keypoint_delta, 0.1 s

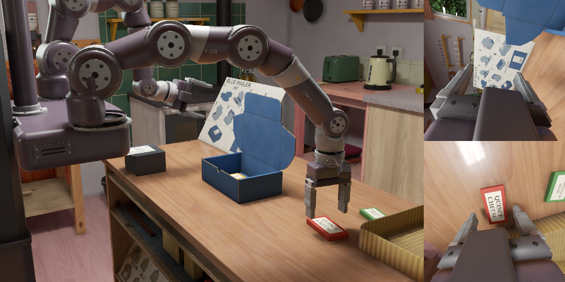R 277 458 1018, 1 100 1, 95 -1 31, 81. L -31 271 1503, 81 30 51, -26 95 -15, 94. Base. Camera 516, 0 26 96, 100 1 0

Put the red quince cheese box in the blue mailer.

R500526497495499499504499500 L500500500 B500500500
